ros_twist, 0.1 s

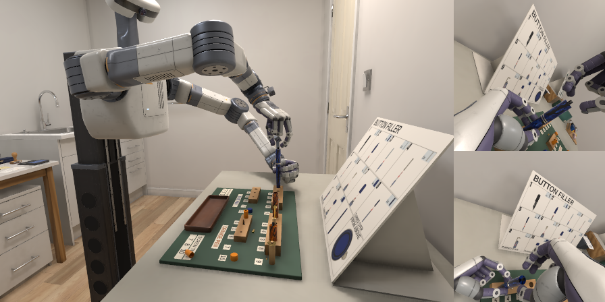R 543 33 986, 1 0 -100, 85 -52 1, 26, tips 16 26 124, 24 67 126, 6 68 126, -10 40 66, -21 39 59. L 546 36 887, -39 -92 0, -92 39 0, 9, tips 16 -36 125, 24 -59 126, 6 -60 125, -10 -43 56, -22 -41 51. Base. Camera 570 -825 1121, -22 96 -18, 97 22 -3

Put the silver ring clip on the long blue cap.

right_twist: {linear: {x: 0.001, y: -0.002, z: 0.046}, angular: {x: 0.03, y: 0.02, z: 1.03}}
right_gripper: {position: 0.026}
right_thumb: {thumb_x: 0.000, thumb_y: 0.000, thumb_z: 0.000}
right_index: {index_x: 0.000, index_y: 0.000, index_z: 0.000}
right_middle: {middle_x: 0.000, middle_y: 0.000, middle_z: 0.000}
right_ring: {ring_x: 0.000, ring_y: 0.000, ring_z: 0.000}
right_little: {little_x: 0.000, little_y: 0.000, little_z: 0.000}
left_twist: {linear: {x: 0.000, y: 0.000, z: 0.000}, angular: {x: 0.00, y: 0.00, z: 0.00}}
left_gripper: {position: 0.000}
left_thumb: {thumb_x: 0.000, thumb_y: 0.000, thumb_z: 0.000}
left_index: {index_x: 0.000, index_y: 0.000, index_z: 0.000}
left_middle: {middle_x: 0.000, middle_y: 0.000, middle_z: 0.000}
left_ring: {ring_x: 0.000, ring_y: 0.000, ring_z: 0.000}
left_little: {little_x: 0.000, little_y: 0.000, little_z: 0.000}
cmd_vel: {linear: {x: 0.000, y: 0.000}, angular: {z: 0.00}}
